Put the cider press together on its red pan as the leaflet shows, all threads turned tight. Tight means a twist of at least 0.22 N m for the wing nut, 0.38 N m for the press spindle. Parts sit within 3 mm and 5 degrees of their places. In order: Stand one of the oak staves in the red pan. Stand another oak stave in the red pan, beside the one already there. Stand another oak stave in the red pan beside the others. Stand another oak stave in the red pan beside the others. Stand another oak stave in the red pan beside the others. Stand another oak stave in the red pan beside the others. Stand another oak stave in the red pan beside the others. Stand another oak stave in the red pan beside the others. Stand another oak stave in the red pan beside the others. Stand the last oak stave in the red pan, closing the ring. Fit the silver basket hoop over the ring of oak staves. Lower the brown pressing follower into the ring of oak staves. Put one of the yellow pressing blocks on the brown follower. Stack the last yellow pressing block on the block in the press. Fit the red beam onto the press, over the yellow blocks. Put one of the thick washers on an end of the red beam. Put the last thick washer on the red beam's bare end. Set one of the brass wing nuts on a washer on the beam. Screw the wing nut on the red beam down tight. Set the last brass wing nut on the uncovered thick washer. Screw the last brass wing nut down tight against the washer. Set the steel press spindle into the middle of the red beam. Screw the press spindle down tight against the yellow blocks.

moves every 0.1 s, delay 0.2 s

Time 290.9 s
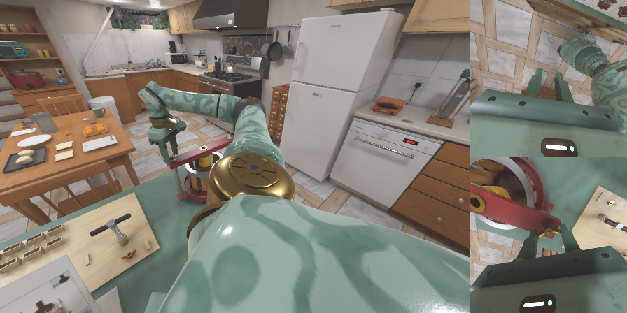C535 R441588379502600500459501409044e510541365 L411562167500600500572500570027e448520106 E414535

R501501500502548498500
R501501500502539498500
R500501500501521498500
hold
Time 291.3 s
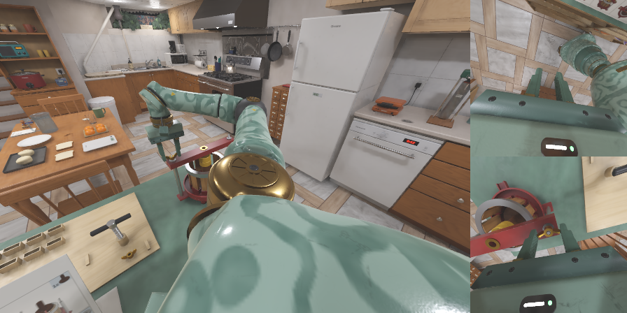C535 R441588379502600500410501456044e511541365 L411562167500600500572500570027e448520106 E414535

hold
R500501500501500499518
hold
hold
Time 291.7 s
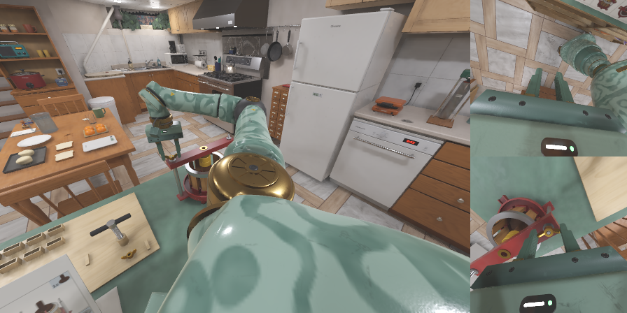C535 R441588379502600500406502466044e510541365 L411562167500600500572500570027e448520106 E414535

R501500500500499499500
R501499500500500500500
R501499500500505500500
R500500500500511500500
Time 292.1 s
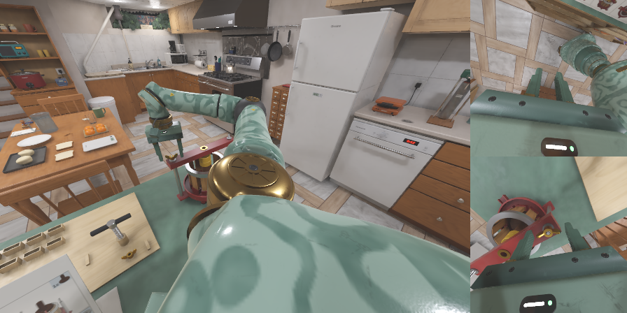C535 R441588379503600500406503466062e510541365 L412562167500600500572500570027e448520106 E414535

R500501499500520499500
R500501499500528499500
R501501499501535500500
R501501499501539500500
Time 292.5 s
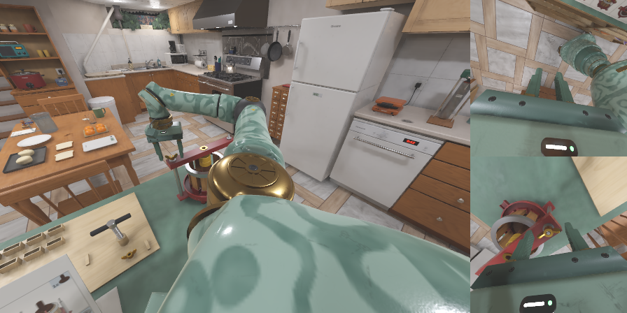C535 R441589379503600500401503487062e510540365 L411562167500600500572500570027e448520106 E414535

R501501499500541499500
R500501500500541499500
R500501500500541500500
R500501499501540500500e501504500
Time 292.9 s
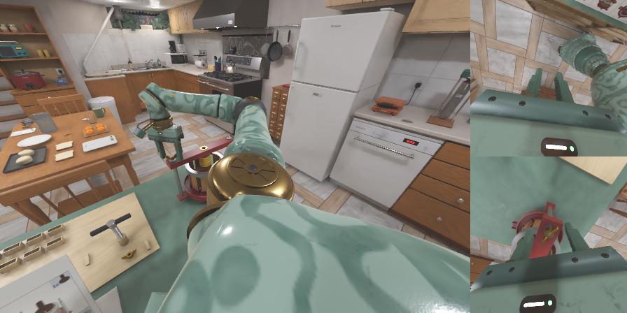C535 R441589379503600500413503548062e510540365 L411562167500600500572500570027e448520106 E414535

R501500499501538499500
R501500499500534499500
R500500500500526500500
R501501500500517500500
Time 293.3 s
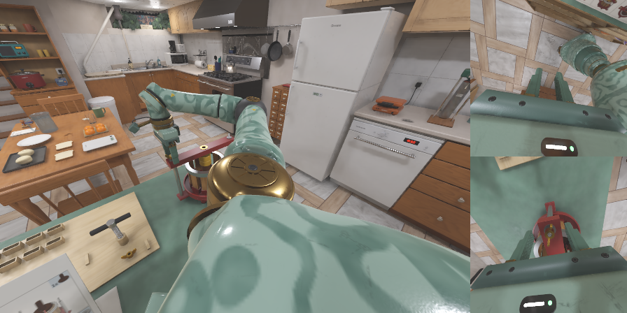C535 R442588378502600499451502587062e511540365 L412561167500600500572501570027e449520106 E414535

R500500500500509500500
hold
hold
hold
